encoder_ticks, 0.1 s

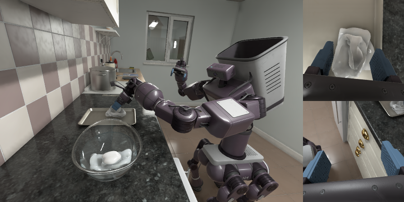R joints 29 67 64 141 -53 82 -22, 444 -302 1125, 37 80 -47, 93 -27 27, 94. L joints 114 36 -55 74 47 -79 -129, 909 -7 983, 64 -9 -77, -13 -99 1, 69. Torso joints 86. Camera 829 790 1300, -15 -93 -34, -99 14 6
2383,2813,2771,3652,1449,2978,1802,94,3342,2461,1424,2888,2582,1151,584,69,86

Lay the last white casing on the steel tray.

2383,2814,2770,3653,1448,2978,1802,94,3365,2484,1442,2914,2605,1110,583,69,86
